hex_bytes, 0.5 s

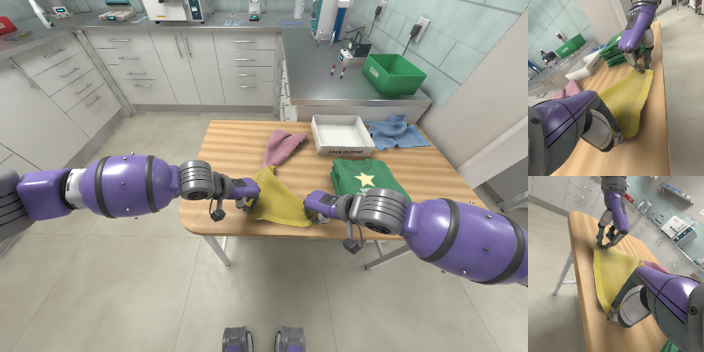R 144 495 230, 2 100 5, -70 -2 72, 0, tips 15 38 123, 16 56 125, 7 45 63, -10 43 55. L -45 495 267, 3 100 -4, -81 0 -59, 0, tips 15 -39 123, 16 -55 124, 6 -44 66, -10 -41 60. Base. Head 0 52. Camera 1311, 0 78 62, 100 0 0

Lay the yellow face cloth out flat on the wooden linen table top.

800800800800800800FFF80080080080080080080080080080080080080981574772B8087F3CD380388B80F7EC7638128038038208017FC828800800800800800
